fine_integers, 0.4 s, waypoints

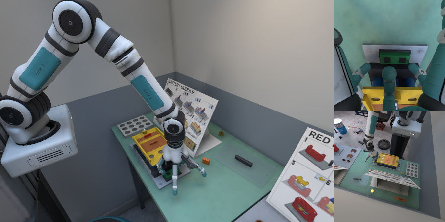R 488 -219 54, -1 10 -99, -63 77 8, 112, tips 0 -119 127, 109 -36 131, 31 42 147, 12 -17 93, -49 -16 147. Base. Camera 234 -721 656, 38 78 -49, 87 -48 -10
48815,-21889,5433,-10356,29321,1508,11169,0,-11861,12680,10950,-3610,13057,3074,4197,14716,1224,-1694,9308,-4856,-1577,14665,0,0,0

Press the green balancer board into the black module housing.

52456,-21938,5086,-10360,29328,1530,11194,0,-11862,12678,11121,-3670,12890,3042,4222,14715,1213,-1687,9310,-4824,-1557,14660,2,0,-1
